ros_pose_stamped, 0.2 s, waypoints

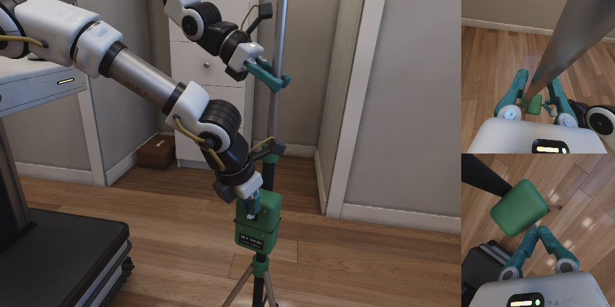R 664 -100 582, 27 33 -91, 77 -64 -1, 0. L 691 -12 802, 83 -24 -50, -27 -96 1, 32. Camera 715 -583 904, -17 90 -41, 98 20 2
right_pose: {position: {x: 0.6639, y: -0.1002, z: 0.5820}, orientation: {x: -0.884, y: -0.413, z: -0.196, w: 0.095}}
right_gripper: {position: 0.0000}
left_pose: {position: {x: 0.6911, y: -0.0117, z: 0.8023}, orientation: {x: 0.859, y: -0.118, z: 0.494, w: 0.071}}
left_gripper: {position: 0.0320}

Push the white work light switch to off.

right_pose: {position: {x: 0.6643, y: -0.0999, z: 0.5814}, orientation: {x: -0.887, y: -0.408, z: -0.196, w: 0.092}}
right_gripper: {position: 0.0002}
left_pose: {position: {x: 0.6908, y: -0.0118, z: 0.8026}, orientation: {x: 0.857, y: -0.122, z: 0.496, w: 0.070}}
left_gripper: {position: 0.0001}
